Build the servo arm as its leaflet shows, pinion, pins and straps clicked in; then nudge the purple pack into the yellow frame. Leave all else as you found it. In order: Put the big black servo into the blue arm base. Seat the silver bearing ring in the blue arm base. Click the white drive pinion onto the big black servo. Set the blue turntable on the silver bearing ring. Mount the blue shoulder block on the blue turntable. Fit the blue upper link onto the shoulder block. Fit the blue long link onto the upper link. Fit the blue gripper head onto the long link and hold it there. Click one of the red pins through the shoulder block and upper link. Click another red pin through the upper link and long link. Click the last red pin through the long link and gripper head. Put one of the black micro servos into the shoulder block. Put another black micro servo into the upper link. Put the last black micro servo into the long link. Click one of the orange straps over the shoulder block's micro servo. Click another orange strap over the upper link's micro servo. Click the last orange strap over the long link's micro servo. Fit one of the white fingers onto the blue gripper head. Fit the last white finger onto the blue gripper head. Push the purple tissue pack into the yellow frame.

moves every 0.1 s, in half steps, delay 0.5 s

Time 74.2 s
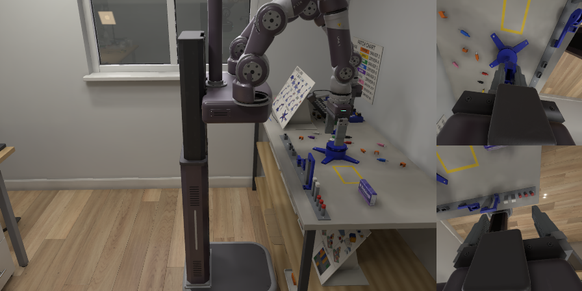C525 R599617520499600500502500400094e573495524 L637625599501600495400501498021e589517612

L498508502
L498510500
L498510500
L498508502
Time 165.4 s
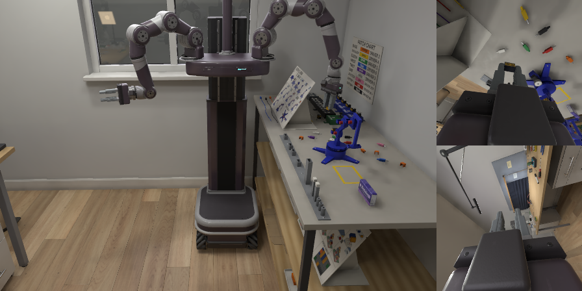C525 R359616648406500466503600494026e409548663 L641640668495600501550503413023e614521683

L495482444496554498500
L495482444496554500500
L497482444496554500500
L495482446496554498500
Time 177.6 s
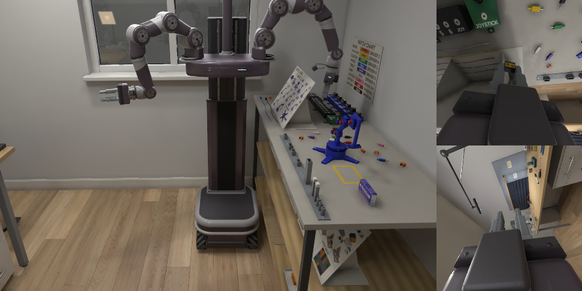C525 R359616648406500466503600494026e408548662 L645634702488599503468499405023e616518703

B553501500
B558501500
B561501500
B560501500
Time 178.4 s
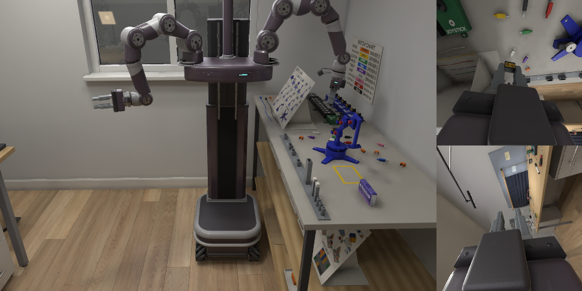C525 R359616618406500466503600494026e409548636 L645634672488599503468499405023e616518677

B513500500
hold
hold
hold
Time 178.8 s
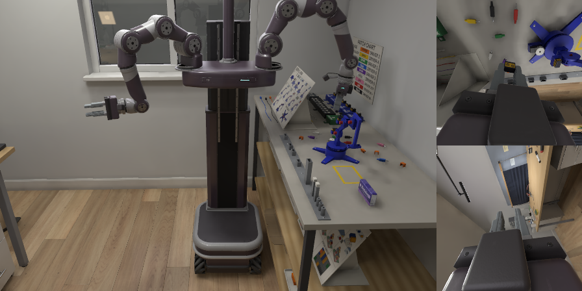C525 R359616592406501466503600494026e409548608 L645634647488599503468500405023e616518649

hold
hold
hold
hold
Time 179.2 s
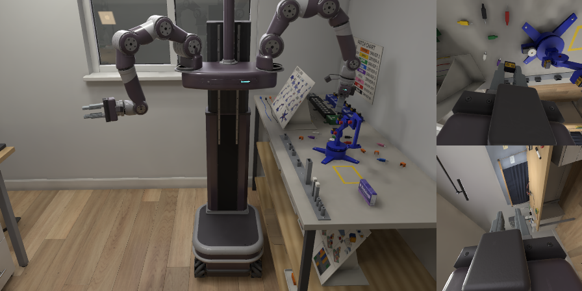C525 R359616590406500467503600494026e409548605 L645634644488599503468499405023e616518646

hold
L495482480500514500500
L492464456500530502500
L489450435502542502500
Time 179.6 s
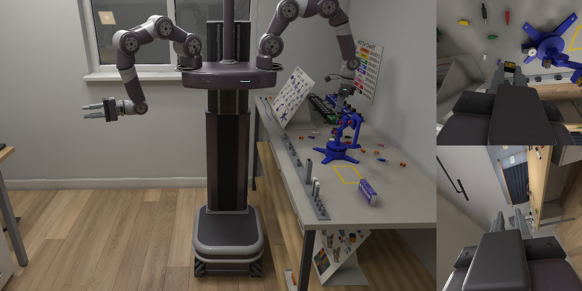C525 R359616590406500466503600494026e409548605 L645634644488599503468499405023e616518645

L486444423502550504500
L484446415502554504500
L486452411500554504500
L487462407500554504500
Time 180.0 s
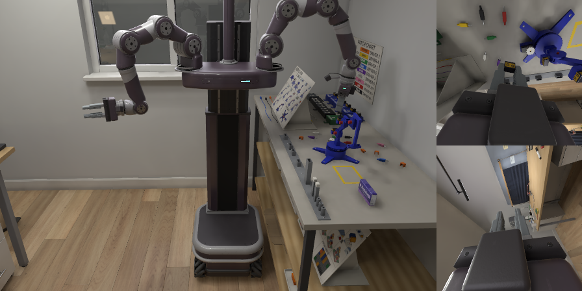C525 R359616590406500466503600494026e409548605 L645631639489599505458499409023e614515642

L487470403502554504500
L487480401502552504500
L485488401502552502500
L485492401502552502500
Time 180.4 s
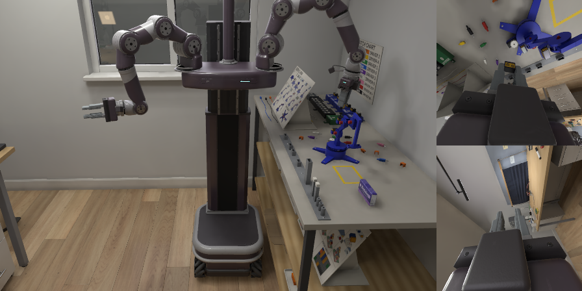C525 R359616590406501467503600494026e409548605 L642620623490599511429500429023e608509634

L487494405502550502500
L491504431500536502500
L494514464500522502500
L499512486
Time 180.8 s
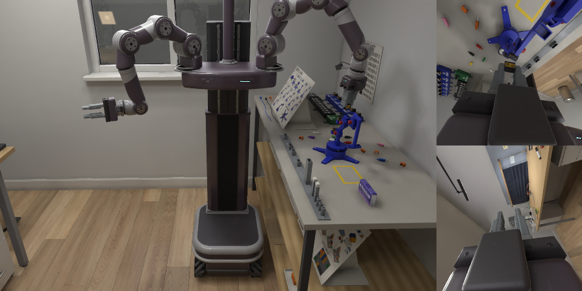C525 R359616590406501466503600494026e409548605 L639615602493598516407500463023e604508622

L500504498498504500500
hold
hold
hold
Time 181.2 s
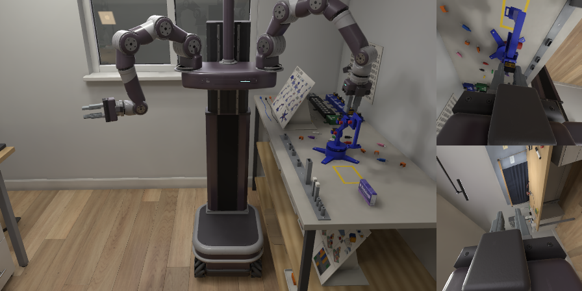C525 R359616590406501466503600494026e409548605 L636615584498598520400499494023e601512610

hold
L500502502500500498500
L500506502
L500508504500500498500
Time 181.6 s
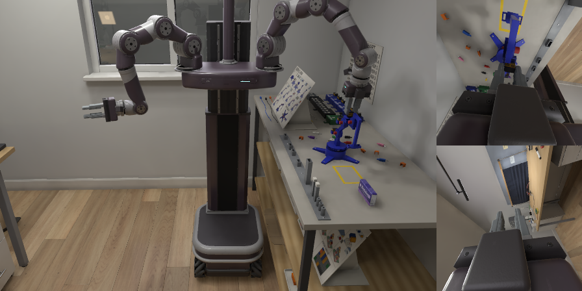C525 R359616590406501466503600494026e409548605 L636616583498598519400499498023e601513608

L502510504
L500510502
L500510502
L500510504
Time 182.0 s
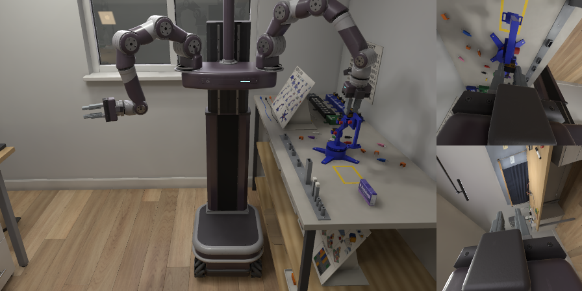C525 R359616590406501466503600494026e409548605 L636617583499598520400500498023e601513608

L500510504
L500508504
L500506504
L500504504
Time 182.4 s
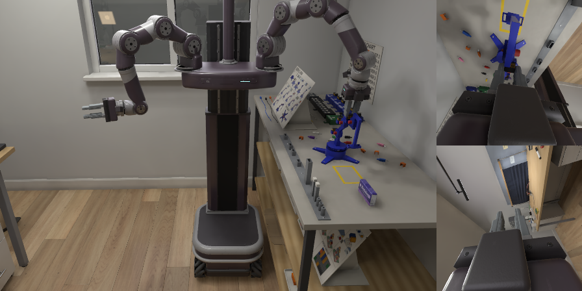C525 R359616590406501466503600494026e409548605 L636619583500598520400500498023e601515607

hold
hold
L500500502500500500511
hold
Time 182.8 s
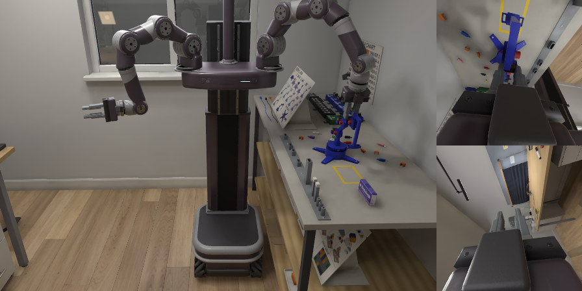C525 R359616590406501466503600494026e409548605 L636621583500598520400500497023e602516607

hold
hold
hold
hold
hold
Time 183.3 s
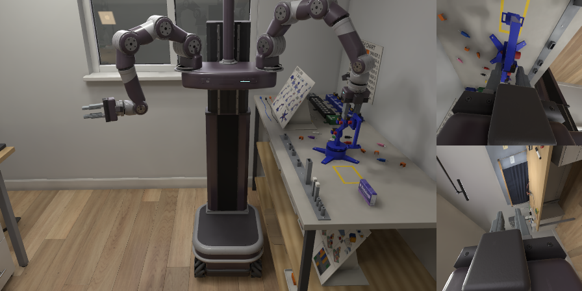C525 R359616590406501466503600494026e409548605 L636622583500598520400500498034e602516607

hold
L502498504
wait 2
L498474500498496500500
L490450499496490502500
L463450516492478504500
L434464537488466503500
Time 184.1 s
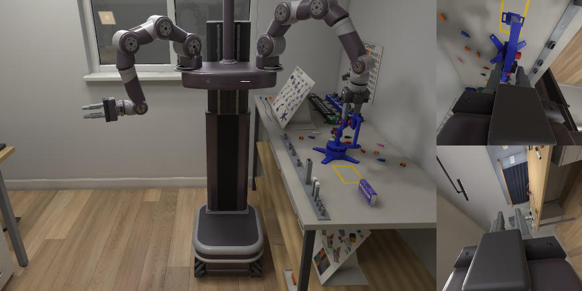C525 R359616590406501466503600494026e409548605 L636622584500598520400500497034e602516607

L422488546488462501500
L424516546490464501500
L442552535492470500500
L463578522496476498500
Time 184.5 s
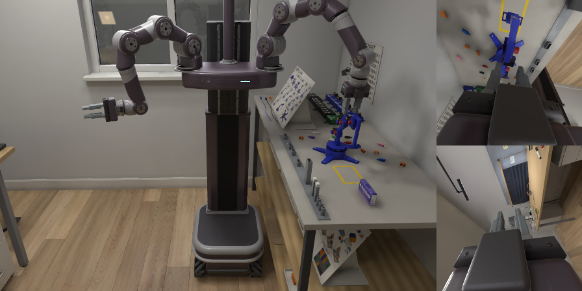C525 R359616590406500466503600494026e409548605 L634615583498599517400500492034e600512609

L475592515496478498500
L483596511496480496500
L485596511496482494500
L485594511494482494500
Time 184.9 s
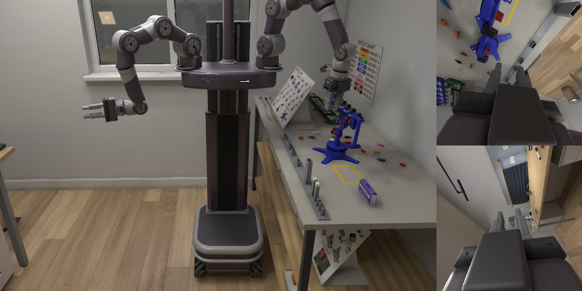C525 R359616590406501466503600494026e409548605 L617618593495600507407498463034e592504618

L485594511494482494500
L488588509494482496500
L490570507494486496500
L494550506496490496500
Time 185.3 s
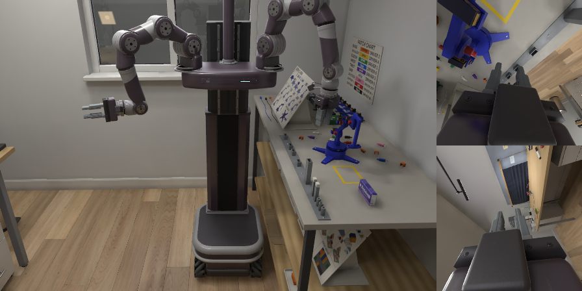C525 R359616590406501466503600494026e409548605 L612639596497600504414500449034e597517612

L496526504
hold
hold
hold
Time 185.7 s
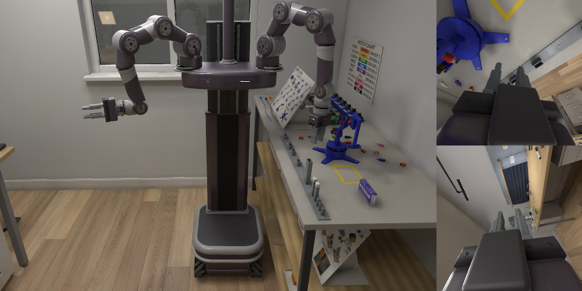C525 R359616590406501466503600494026e409548605 L610658598500600501421500438034e601532607

hold
B493500500
B481500500
B468499500
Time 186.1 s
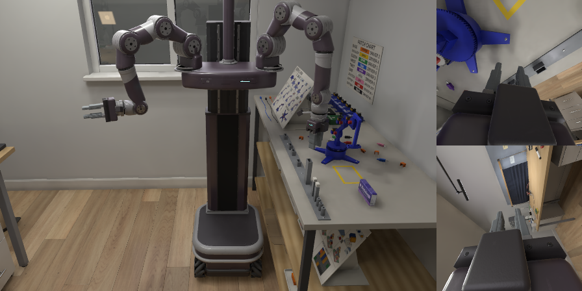C525 R359616590406501466503600494026e409548605 L609661598501600500423501436034e600536607

B458499501
B449499501
B442498501
B439498501
B439499500
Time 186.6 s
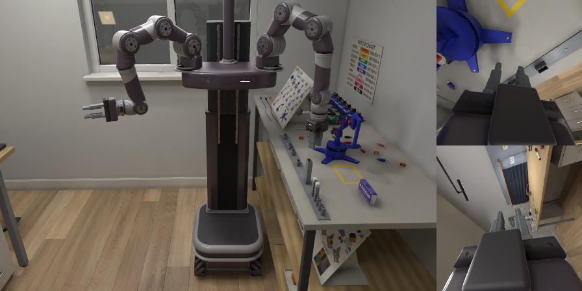C525 R359616592406501466503600494026e409548609 L609662601501600501423501437034e600535611

B442499500
B448499501
B456499501
B468499500
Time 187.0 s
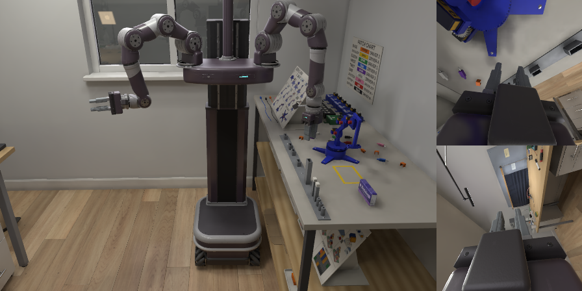C525 R359616619406500466503600494026e408548637 L609661628501600500423501436034e600535640

B480499500
hold
hold
hold
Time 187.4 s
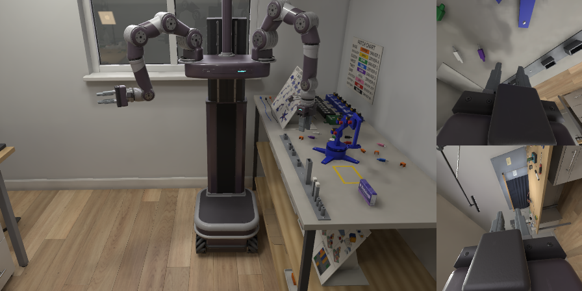C525 R358616644406500466503600493026e408548660 L608661653501600500423501436034e599535663

hold
hold
L500498506500498500500
L500500504500490500500
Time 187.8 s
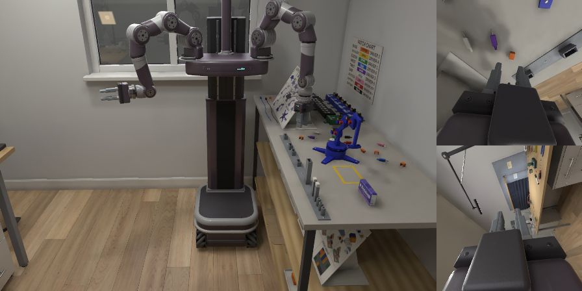C525 R358616651406500466503600493026e408548665 L608661660501600500423500436034e599535669

L500504502498486500500
L502512504498496500500
L502520508500510502500e517518491
L502524508500512502500
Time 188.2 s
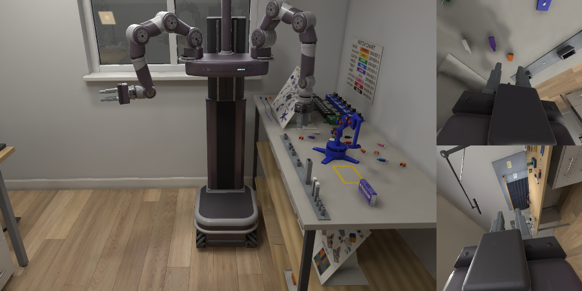C525 R358616650406501466503600494026e408548665 L608661659501600500423501436034e599535669

L502524504
L500514502500502500500
hold
hold
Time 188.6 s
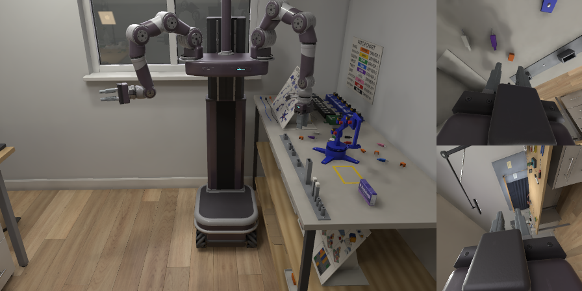C525 R358616650406501466503600494026e408548665 L608663660501600500426500433034e601538668

hold
L498518496498502500500
L497536490
L498538492
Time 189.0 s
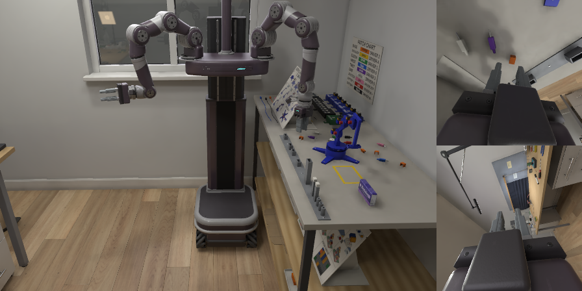C525 R358616650406500466503600494026e408548665 L608668660500600500423500436034e602541667

L500530498500500498500
L500516502e485520513
Le487506511
L500498502
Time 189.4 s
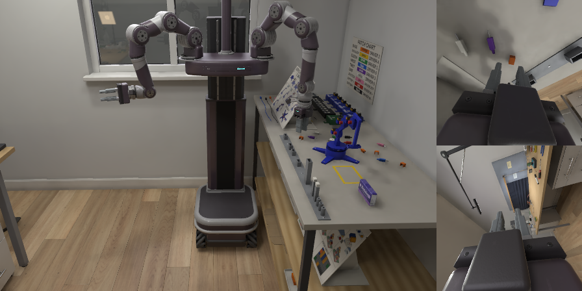C525 R358616650406501466503600494026e408548665 L608669660500600500423500437034e602543666

hold
hold
hold
hold
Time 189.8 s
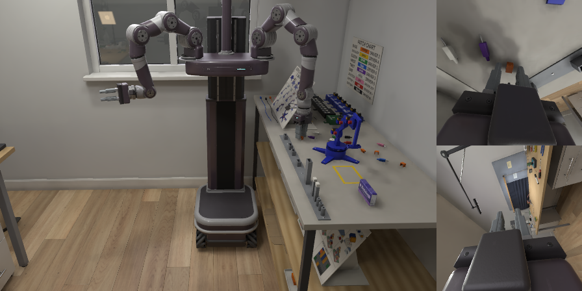C525 R358616650406501466503600494026e408548665 L607676659501600499422500437034e601550666

L500498502500500500466
hold
hold
hold
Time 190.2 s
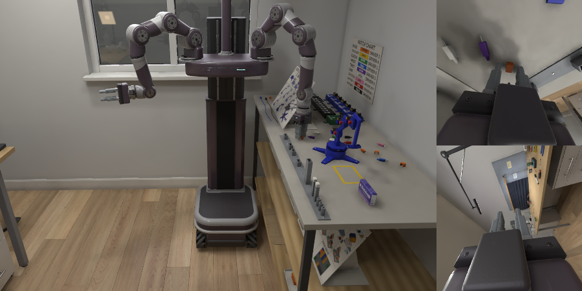C525 R358616650406501466503600494026e408548665 L607676659501600499422500437034e600550667

hold
hold
L500474502500502500500
L502448498500506500500
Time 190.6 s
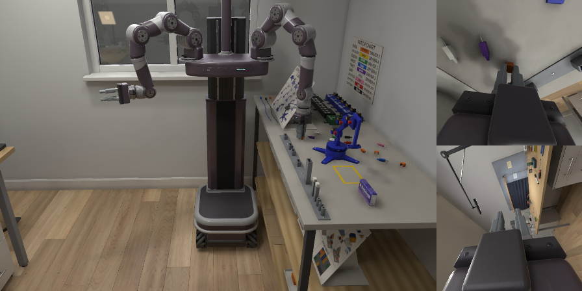C525 R358616650406501466503600494026e408548665 L607676659501600499422500437013e600550667

L507428484500516500500
L516418467502526500500
L529422448504530502500
L542434434504530502500
L550442427502532502500
L554446427502532502500
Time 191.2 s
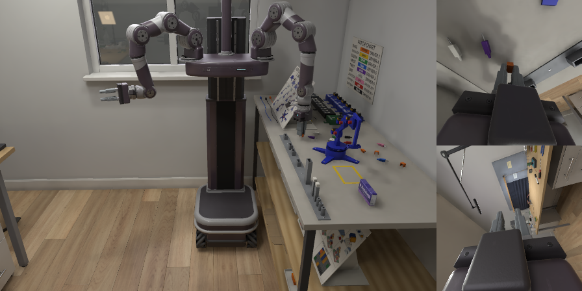C525 R358616650406500466503600494026e408548665 L608668658501600499420500440013e599540667

L556450427500532500500
L556454425500532500500
L558460425500530500500
L558470429500528500500
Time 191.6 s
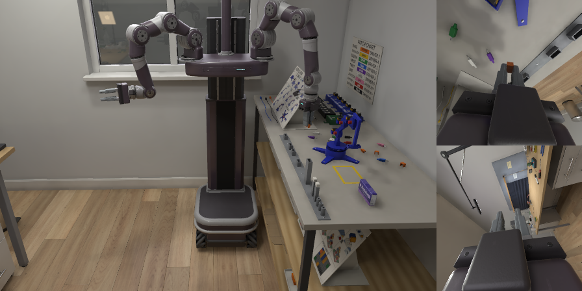C525 R358616650406501466503600494026e408548665 L615652645501600501409501459013e597530665

L543494448500520500500
L526514471500512500500
L513514489
L504504498
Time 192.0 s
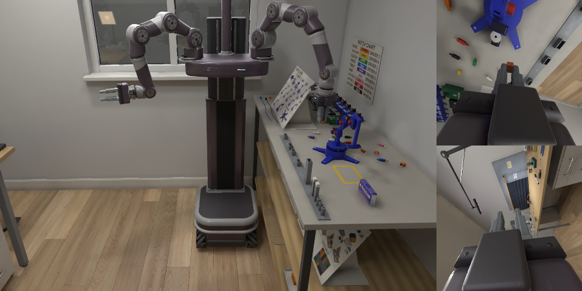C525 R358616650406501466503600494026e408548665 L627642628500600502401500483013e600530660

hold
hold
L500504504486500501500
L500508504474500503500
